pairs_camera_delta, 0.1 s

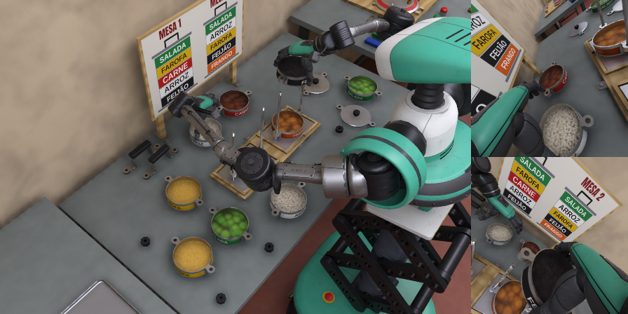R 181 -258 1439, -9 61 79, -77 -54 33, 96, tips 16 -10 123, 21 112 120, 4 109 125, -13 107 121, -28 105 102. L -96 -117 1565, 5 58 82, -38 76 -52, 96, tips 15 31 112, 21 -124 112, 4 -125 113, -12 -125 110, -29 -121 89. Base. Camera 1201, 0 -65 -76

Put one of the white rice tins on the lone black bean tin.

R: position x=+1 y=+2 z=+1 rotation rx=-0.2 ry=-0.1 rz=-0.1 grip=-4 thumb thumb_x=-4 thumb_y=+9 thumb_z=+1 index index_x=-1 index_y=-8 index_z=+3 middle middle_x=+2 middle_y=-12 middle_z=+1 ring ring_x=+1 ring_y=-7 ring_z=+2 little little_x=+0 little_y=+0 little_z=+0 | L: position x=-4 y=+7 z=+10 rotation rx=-0.1 ry=+0.5 rz=+2.0 thumb thumb_x=+0 thumb_y=+0 thumb_z=+0 index index_x=+0 index_y=+0 index_z=+0 middle middle_x=+0 middle_y=-1 middle_z=+0 ring ring_x=+0 ring_y=+0 ring_z=+0 little little_x=+0 little_y=+0 little_z=+0 | base forward=+0 left=+0 turn_left=+0.0
